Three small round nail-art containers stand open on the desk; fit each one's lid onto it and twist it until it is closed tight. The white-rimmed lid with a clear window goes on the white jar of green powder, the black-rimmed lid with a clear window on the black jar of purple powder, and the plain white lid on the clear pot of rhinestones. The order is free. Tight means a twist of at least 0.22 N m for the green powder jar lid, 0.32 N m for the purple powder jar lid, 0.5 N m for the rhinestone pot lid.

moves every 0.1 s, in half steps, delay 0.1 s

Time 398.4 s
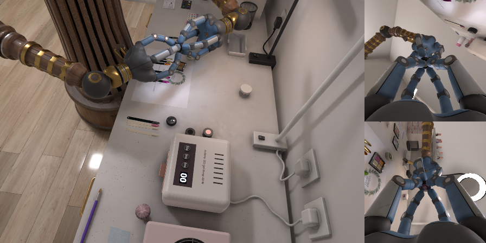C557 R498635403579500562543429444025t500476678i522494677m503520677r478505677e350610401 L505635409421500438523593470014t500518677i515500675m500484677r482500677e507619541

hold
Rt499506497i493500497m502493497r508501496
Rt499507497i492499496m503492496r509502495
Rt499508496i491499495m503491495r510502494 Lm500500499r502501498
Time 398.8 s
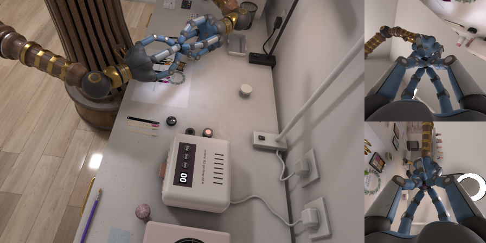C557 R498635403579500562543429444025t500476678i521494677m504520677r479505677e350610401 L506635409421500438523593470013t500518677i515500675m500485676r482499677e507619541

Rt499508496i490499495m503490495r511502494 Lt500503502i507500503m500493503r496501502
Lm499491504r495501502
Rt500509496i489508495m494489494r510493495 Lt500503502m499491505r495501503
hold
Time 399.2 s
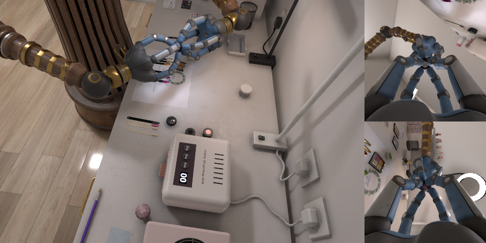C557 R498635403579500561543429444024t500477678i522492677m507520677r480508676e350610401 L505635409421500438523593470022t500520678i520500678m500479679r479500678e507619541

Li501500501m501500500
Rt500508496i491502495m499488494r512497494 Lm500502499
Ri491502495m499488494r511498494
hold
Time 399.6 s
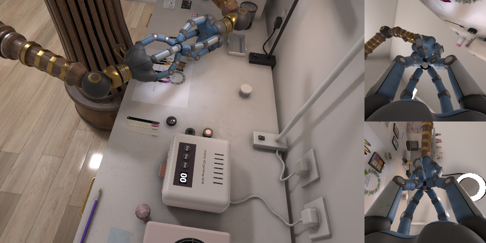C557 R498635403579499562543429444023t500478677i520498676m501521678r478501678e350610401 L505635409421500438523593470025t500521679i522500679m500477680r476501680e507619541

Lr501499500
hold
Lr502499500
Lr502498499
hold
L495498503503498503500t500504500i503500500m500498500r499498499
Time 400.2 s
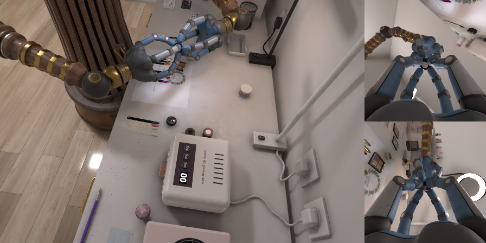C557 R498635403579499562543429444023t500478677i520498676m500521678r478501678e350610401 L505635409421500438523593471024t500521679i522500679m500478679r477501680e507619541

L495498503510494508500r498498499
L495498505515490513500t500504500
L495498505518484517500t500501500e464518524
L493500508521478520500
